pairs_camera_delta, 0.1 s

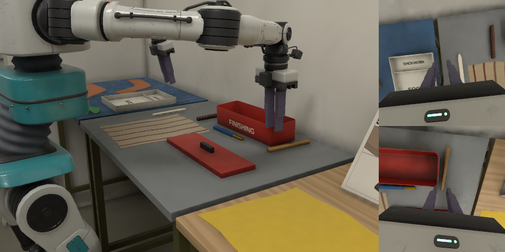R 245 -3 1067, 5 94 33, 44 28 -86, 30. L -83 -196 1559, 22 88 42, 52 25 -81, 32. Base. Camera 408, -1 -95 -31

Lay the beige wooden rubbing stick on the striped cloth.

R: position x=-3 y=+3 z=-3 rotation rx=-1.9 ry=-0.7 rz=+1.3 grip=+1 | L: position x=+2 y=+1 z=+1 rotation rx=+0.0 ry=-0.1 rz=+0.2 | base forward=+0 left=+0 turn_left=+0.0
